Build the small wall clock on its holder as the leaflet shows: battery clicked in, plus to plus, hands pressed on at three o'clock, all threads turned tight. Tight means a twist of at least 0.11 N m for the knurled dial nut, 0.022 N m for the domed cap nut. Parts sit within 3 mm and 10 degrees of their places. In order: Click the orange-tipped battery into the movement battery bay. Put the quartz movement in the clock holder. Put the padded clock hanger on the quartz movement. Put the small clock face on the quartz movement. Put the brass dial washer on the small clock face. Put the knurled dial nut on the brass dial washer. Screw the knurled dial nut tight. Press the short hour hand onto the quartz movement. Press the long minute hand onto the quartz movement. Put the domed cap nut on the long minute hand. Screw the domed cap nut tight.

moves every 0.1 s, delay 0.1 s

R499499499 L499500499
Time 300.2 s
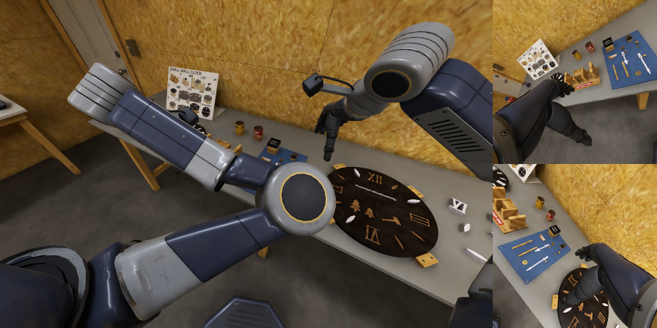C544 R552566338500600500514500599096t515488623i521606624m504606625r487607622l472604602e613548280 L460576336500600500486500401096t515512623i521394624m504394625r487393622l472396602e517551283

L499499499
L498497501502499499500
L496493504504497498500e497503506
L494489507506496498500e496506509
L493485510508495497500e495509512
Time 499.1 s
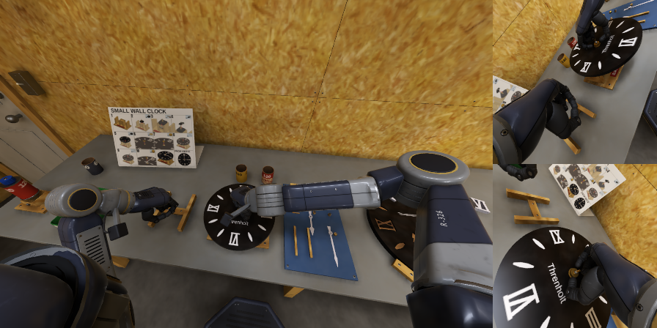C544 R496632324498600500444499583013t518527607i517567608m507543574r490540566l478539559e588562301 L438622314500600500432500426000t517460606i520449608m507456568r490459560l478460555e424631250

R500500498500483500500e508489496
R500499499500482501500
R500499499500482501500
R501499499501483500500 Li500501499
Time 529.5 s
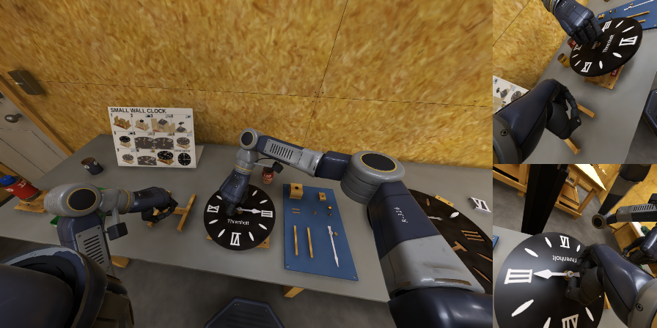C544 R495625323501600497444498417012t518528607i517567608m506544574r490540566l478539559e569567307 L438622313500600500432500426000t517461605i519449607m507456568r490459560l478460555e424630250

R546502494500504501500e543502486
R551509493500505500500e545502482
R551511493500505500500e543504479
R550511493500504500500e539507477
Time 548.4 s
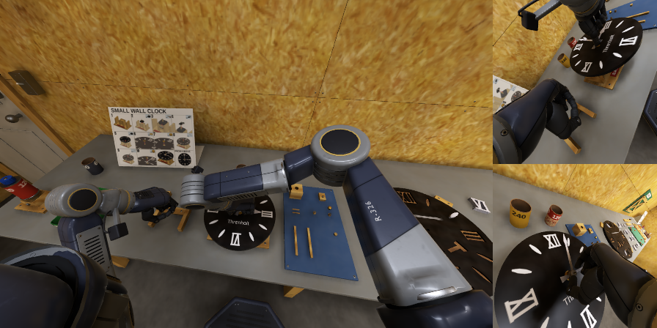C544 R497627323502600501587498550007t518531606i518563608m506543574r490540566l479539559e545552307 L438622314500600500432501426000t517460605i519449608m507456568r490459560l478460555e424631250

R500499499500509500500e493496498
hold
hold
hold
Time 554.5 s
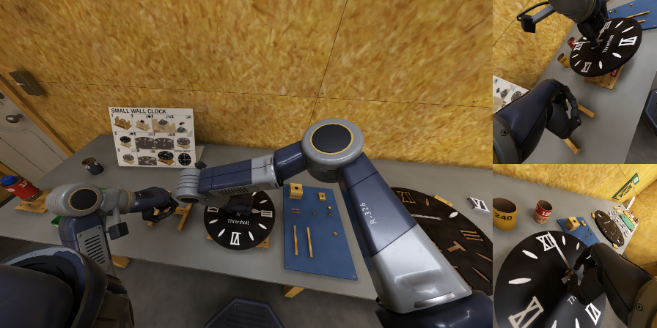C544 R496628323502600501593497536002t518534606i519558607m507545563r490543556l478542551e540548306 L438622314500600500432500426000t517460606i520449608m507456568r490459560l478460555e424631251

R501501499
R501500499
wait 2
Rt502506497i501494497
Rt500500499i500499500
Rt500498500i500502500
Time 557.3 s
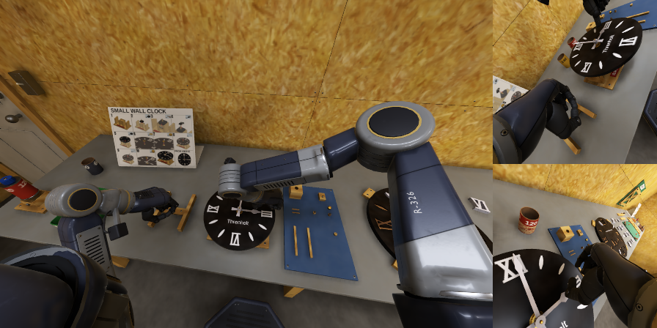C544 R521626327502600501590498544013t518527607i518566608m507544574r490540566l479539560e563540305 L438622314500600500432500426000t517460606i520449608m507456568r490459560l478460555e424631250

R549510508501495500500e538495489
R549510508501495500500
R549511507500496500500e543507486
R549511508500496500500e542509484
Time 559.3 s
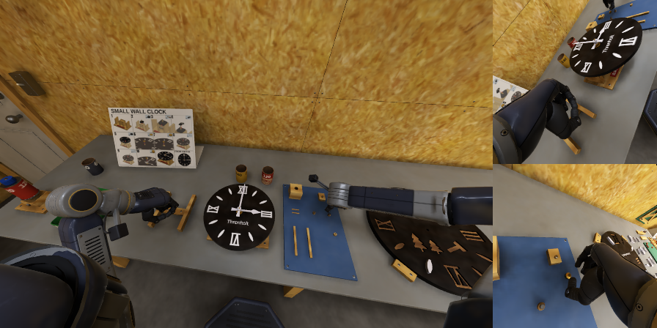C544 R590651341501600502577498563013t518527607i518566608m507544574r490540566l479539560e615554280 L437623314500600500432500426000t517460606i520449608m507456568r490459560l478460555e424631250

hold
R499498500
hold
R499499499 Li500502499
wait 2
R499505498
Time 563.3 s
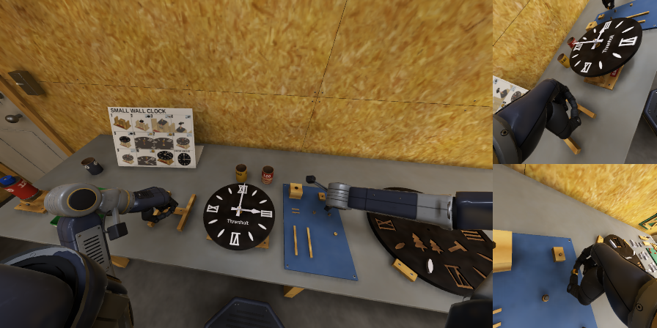C544 R586649340502600502571498570002t518534606i519558608m507545563r490541557l478541551e616556278 L437622314500600500432500426000t517460606i520449608m507456568r490459560l478460555e423630250

R479485496500482500500
R478487495500482500500
R478486496500482500500e499485497
R478486496500481501500e500484495
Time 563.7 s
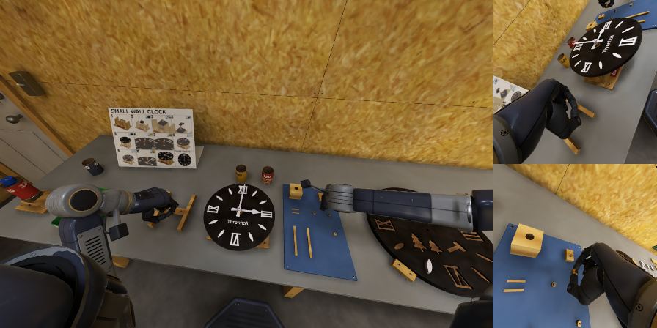C544 R577643339502600502550497586002t518534606i519558608m507545563r490543556l478542551e617551276 L437623314500600500432500426000t517460606i520449608m507456568r490459560l478460555e424631250

R478486495500481501500e498485496
R478486495500482500500e500487496
R478486495500482500500e504497493
R478487496500482500500e509507490
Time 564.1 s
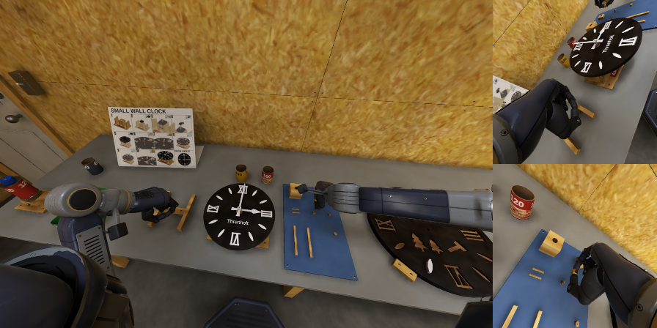C544 R567637337501600502524498597002t518534606i519558608m507545563r490543556l478542551e617544274 L438622314500600500432500426000t517460606i520449608m507456568r490459560l478460555e424631250

R477489495500481501500e506509492
R477491495500481501500
R476493495500482500500e499498501
R474494495500482500500e500505502
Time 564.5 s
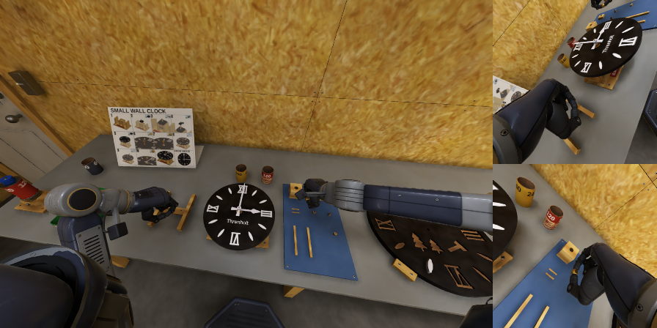C544 R557632335500600502495498600002t518534606i519558608m507545563r490543556l478542551e619545271 L437622314500600500432500426000t517460606i520449608m507456568r490459560l478460555e423630250

R474495495500482501500
R475495495500481501500
R475495495500481500500
R475496495500482500500e495501508
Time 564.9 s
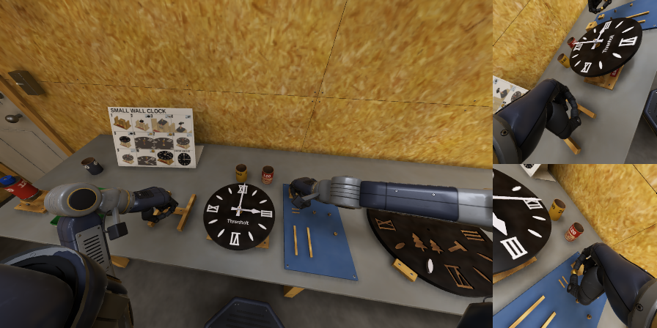C544 R546630333499600502467498594002t518534606i519558608m507545563r490543556l478542551e617544273 L438622314500600500432500426000t517460606i520449608m507456568r490459560l478460555e423630250

R475496495500482500500e496501508
R475495495500482501500e491494510
R475495495500482500500e493497510
R475495494500481500500e493501510
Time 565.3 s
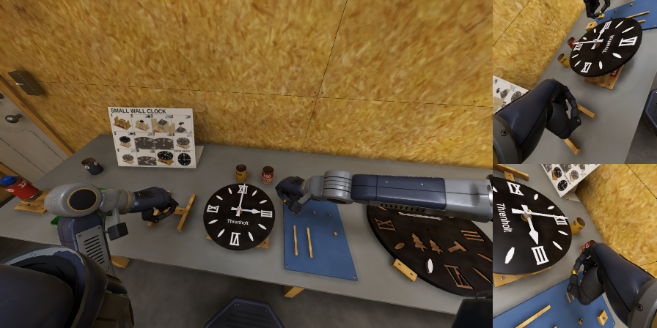C544 R535628331499600501443498582002t518534606i519558608m507545563r490543556l478542551e614542277 L438622314500600500432500426000t517460606i520449608m507456568r490459560l478460555e423630250

R475495494500481501500e489498512
R475495495500482501500
R475496495500482500500
R475496494500481500500
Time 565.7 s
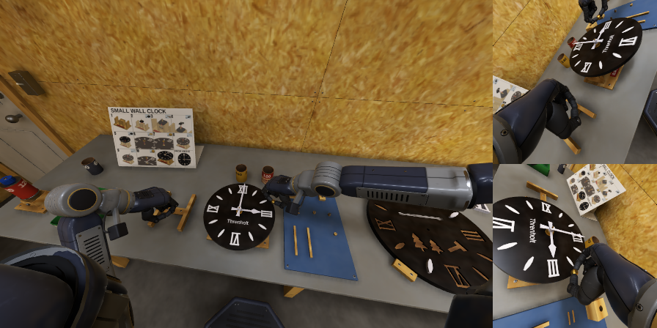C544 R524626329498600501422498563002t518534606i519558608m507545563r490543556l478542551e610542282 L438622314500600500432500426000t517460606i520449608m507456568r490459560l478460555e424631250

R475495494500481500500
R475495495501481500500
R475496495501481500500
R475496494500482501500e486518515
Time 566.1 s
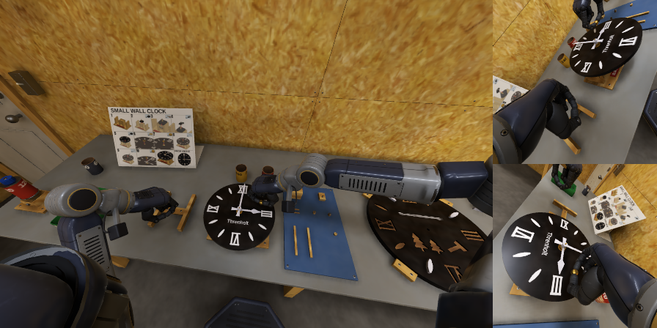C544 R513625327498600501408498538002t518534606i519558608m507545563r490543556l478542551e607549288 L438622314500600500432500426000t517460606i520449608m507456568r490459560l478460555e424631250

R475495495500482500500
R476495495500482500500
R479496495500484500500
R482497495500486500500
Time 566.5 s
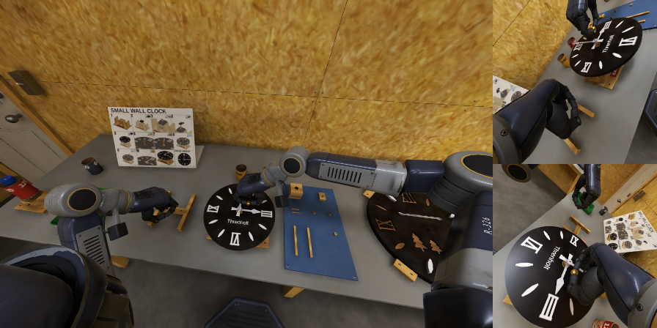C544 R502623325498600500401498512002t518534606i519558608m507545563r490543556l478542551e600556294 L438622314500600500432500426000t517460606i520449608m507456568r490459560l478460555e424630250

R484497496500488501500
R487498497500491501500
R492501498500494500500e490502506
R496503498500496500500
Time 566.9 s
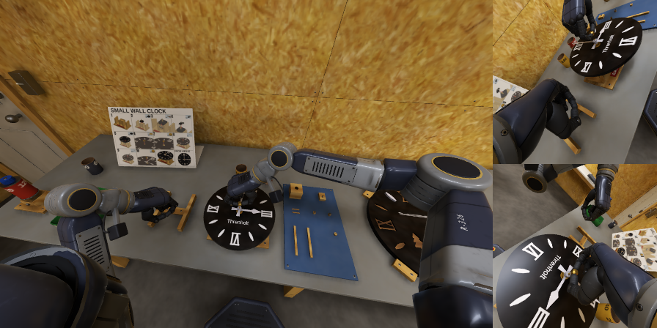C544 R495622324498600499400498495002t518534606i519558608m507545563r490543556l478542551e594561299 L438622313500600500432500426000t517460606i520449608m507456568r490459560l478460555e424631250

hold
R500501499
hold
Rt501504498i501494496
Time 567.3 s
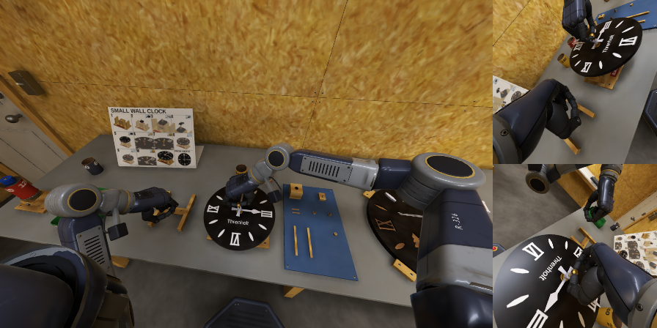C544 R494623324498600499400498493002t518534606i519558608m507545563r490543556l478542551e592562300 L438622314500600500432500426000t517460606i520449608m507456568r490459560l478460555e424631250

hold
hold
hold
hold
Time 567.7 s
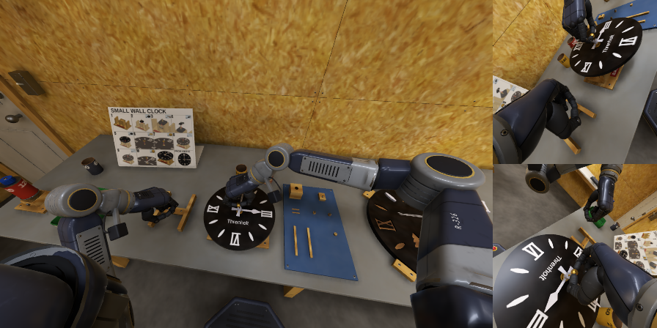C544 R494623324498600499400498493002t518534606i519558607m507545563r490543556l478542551e592562300 L438622314500600500432500426000t517460606i520449608m507456568r490459560l478460555e424631250

R501499498
hold
hold
R501500499
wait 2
R502501499501500500500
R503503499
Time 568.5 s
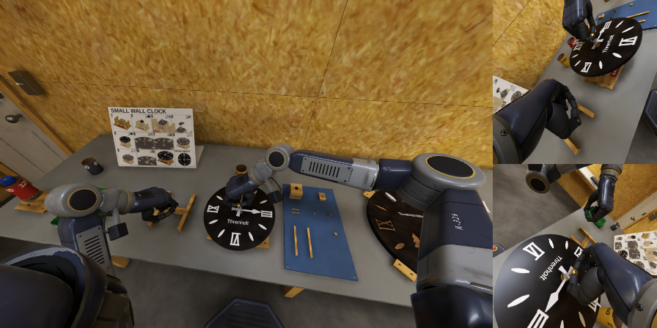C544 R495623324498600499400498493002t518534606i519558607m507545563r490543556l478542551e592562299 L438622314500600500432500426000t517460606i520449608m507456568r490459560l478460555e424631250

R502505498
R501505498
R501505499
R501504499
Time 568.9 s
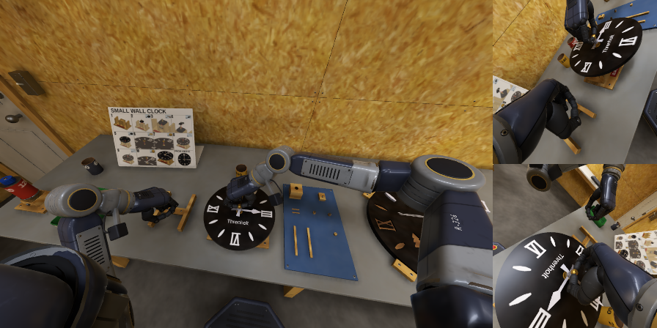C544 R495625324498600500400498493002t518534606i519558607m507545563r490543556l478542551e593563299 L438622314500600500432500426000t517460606i520449608m507456568r490459560l478460555e424631250

R501502499
hold
hold
hold
hold
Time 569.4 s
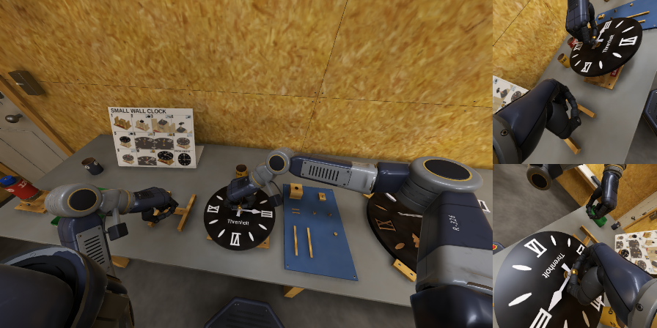C544 R495626324498600500400498493002t518534606i519558607m507545563r490543556l478542551e593564299 L438622314500600500432500426000t517460606i520449608m507456568r490459560l478460555e424631250

Ri501498498m500500501r500500501l500500501
Rt500498500i500504500m500500502r500499502
Rt499498500i501505500m500500503l500499502
Rt496498500i504503500m500500503r500499502l501499502 Lt501498499
Rt492500500i507500500r500500502l501499502 Li500503499
Rt490502500i508497500m500500502r500500502
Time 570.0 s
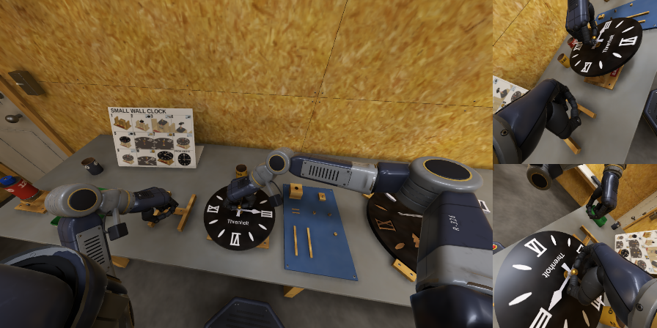C544 R495627324498600500400498493006t516532606i522562607m507545566r490542558l478541553e593564299 L438622314500600500432500426000t517460606i520449608m507456568r490459560l478460555e424631250

Rt493503500i505496500r500500502l500500501
Rt499505499i501494499m500500502l500500501
Rt504507499i497492498
Rt506509498i495491497r500500501
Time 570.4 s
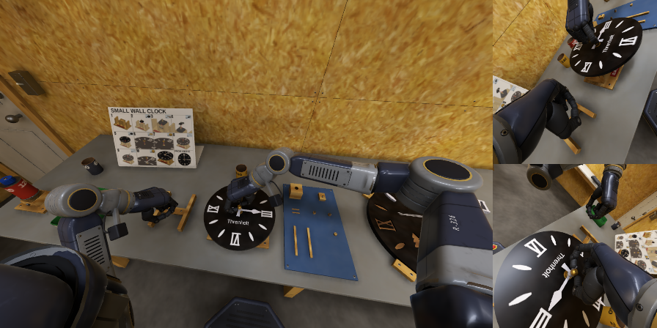C544 R495626324498600500400498493000t509536605i528557607m507545568r490542560l478541554e593564299 L438622314500600500432500426000t517460606i519449608m507456568r490459560l478460555e424631250

Rt506506499
Rt506505498l500500501
Rt507505497i496494496
Ri495494496m500500501
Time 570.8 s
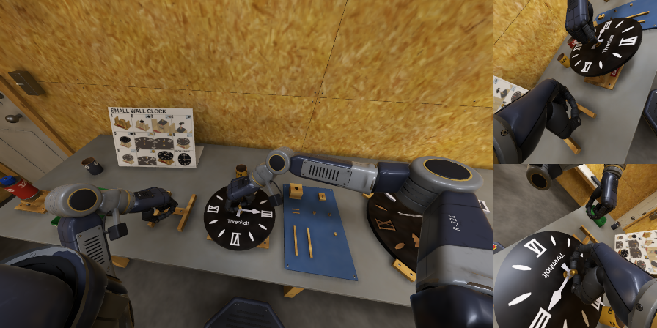C544 R495626324498600500400498493000t511537607i527556608m507545568r490542561l478541555e593564299 L438622314500600500432500426000t517460606i519449608m507456568r490459560l478460555e424631250

Rt507506497
Rt506506496i495494496
Rt506507496
Rt506507496i497493496r500500501
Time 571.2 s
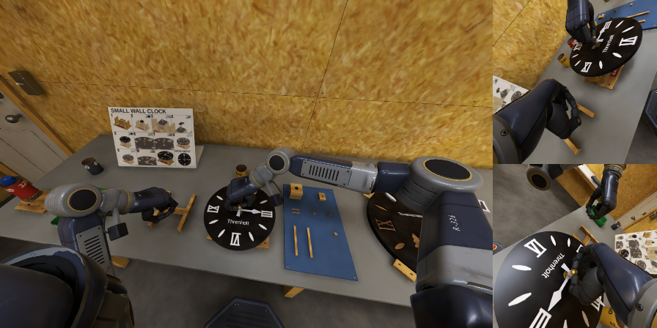C544 R495626324498600500400498493001t515535606i522557608m507545569r490542561l478541555e593564299 L438622314500600500432500426000t517460606i519449608m507456568r490459560l478460555e424631250

hold
Rt503499499i499501499
Rt502498499i500504499
Rt501498499i500505499
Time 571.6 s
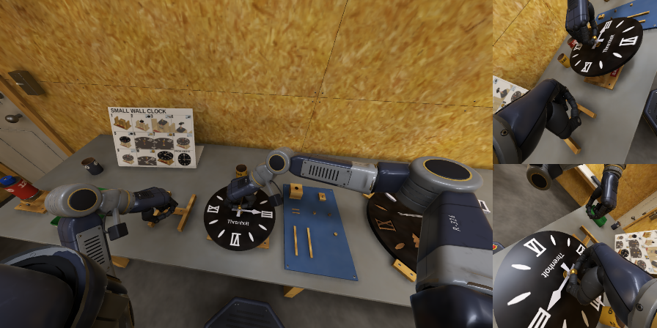C544 R495626324498600500400498493003t519534606i518558608m507545569r490542562l478541555e593564299 L438622313500600500432500426000t517460606i519449608m507456568r490459560l478460555e424631250

Rt497499500i502503500
Rt493500500i507500500
Rt489501500i509497500
Rt490502500i508496500
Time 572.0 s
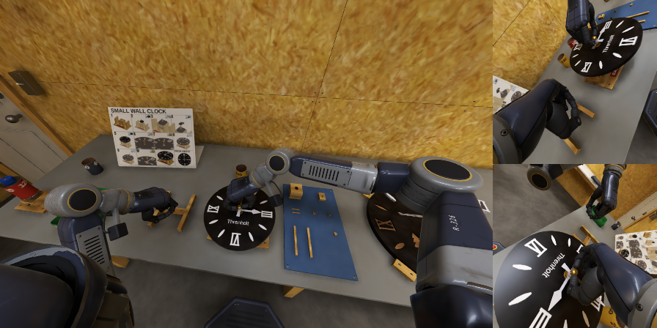C544 R495627324498600500400498493006t515532605i523562607m507545569r490542562l478541555e593564299 L438622314500600500432500426000t517460606i519449608m507456568r490459560l478460555e424631250

Rt495503500i503495500
Rt501506499i498493498
Rt506509498i495491497
Rt507507499
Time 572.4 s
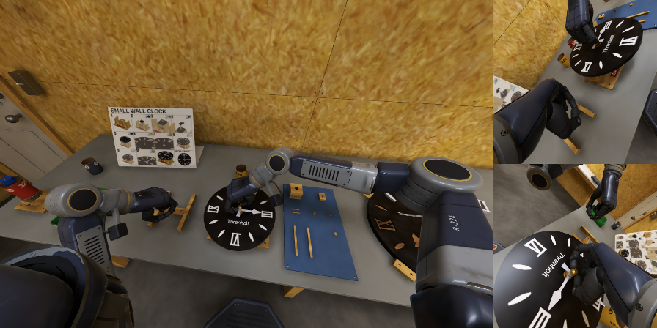C544 R495626324498600500400498493000t509537605i527556607m507545569r490542562l478541555e593564299 L438622314500600500432500426000t517460606i519449608m507456568r490459560l478460555e424631250

Ri496494497
Rt507505498
Rt507505497i496494496
Rt507505497i495494496
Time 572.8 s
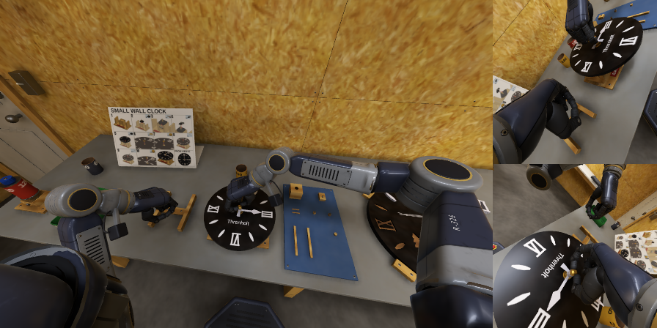C544 R495626324498600500400498493000t511537606i526556608m507545569r490542562l478541555e593564299 L438622313500600500432500426000t517460606i519449608m507456568r490459560l478460555e424631250

Rt508506496
Ri496494496
Rt507507496
Rt506508496i499493496
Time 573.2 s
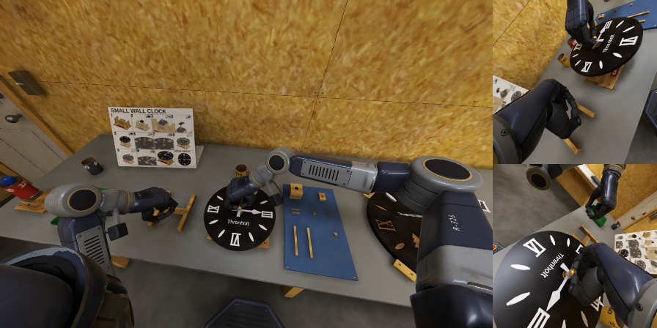C544 R495626324498600500400498493002t516535607i521557608m507545569r490542562l478541555e593564299 L438622313500600500432500426000t517460606i519449608m507456568r490459560l478460555e424631250

Rt502500499i498500499
Rt502499499i498503499
Rt501497499i499505499
Rt499498500i501504500
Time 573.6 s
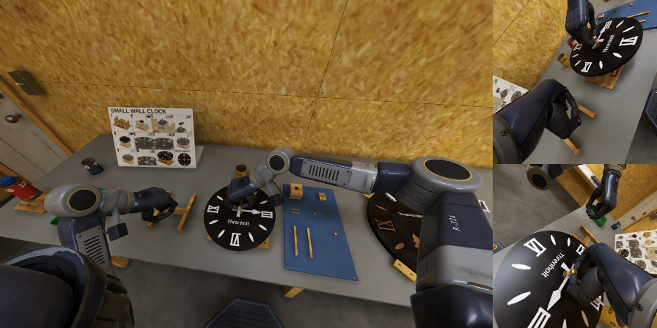C544 R495626324498600500400498493004t519534606i518560607m507545569r490542562l478541555e593564299 L438622313500600500432500426000t517460606i519449608m507456568r490459560l478460555e424631250

Rt495499500i505502500
Rt491501500i509498500
Rt490502500i509496500
Rt493503500i505495500
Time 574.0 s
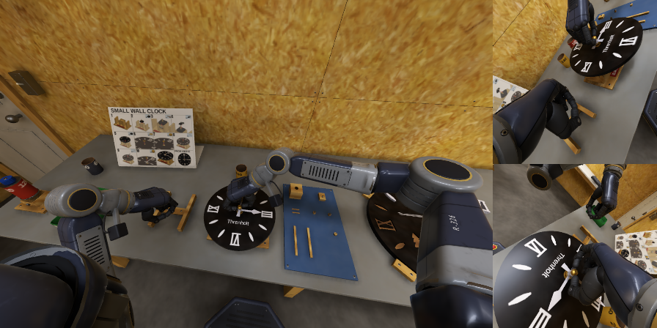C544 R495627324498600500400498493006t513532606i525561607m507545569r490542562l478541555e593564299 L438622314500600500432500426000t517460606i519449608m507456568r490459560l478460555e424631250

Rt499505499i500494499
Rt504508499i496492498
Rt506509498i495491497
Rt506505499i496494497
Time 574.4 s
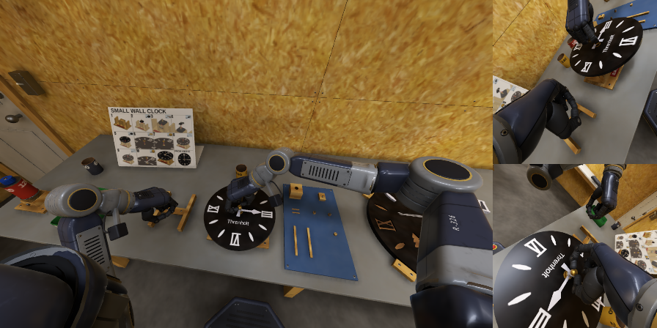C544 R495626324498600500400498493000t510537605i527555607m507545569r490542562l478541555e593564299 L438622314500600500432500426000t517460606i519449608m507456568r490459560l478460555e424631250

Rt506505498
Rt507505497i495494496
hold
Rt507506497i495494496
